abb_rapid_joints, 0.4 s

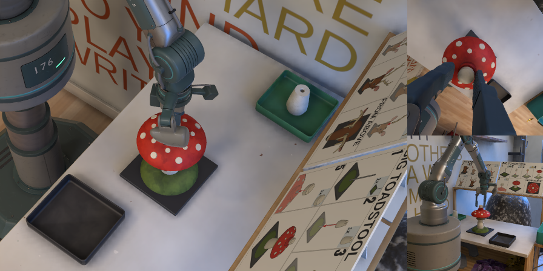R joints 1 33 106 1 41 148, 564 -5 214, 0 1 -100, 51 -86 -1, 43. Torso joints 318. Camera 997 -574 1317, -29 46 -84, 77 63 8
MoveAbsJ [0.7,33.3,105.9,0.6,40.8,148.3], vmax, fine, tool0;
g_MoveTo 42.5;
Set_torso [318.4];

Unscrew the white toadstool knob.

MoveAbsJ [0.4,32.9,106.8,-0.3,40.5,167.2], vmax, fine, tool0;
g_MoveTo 19.5;
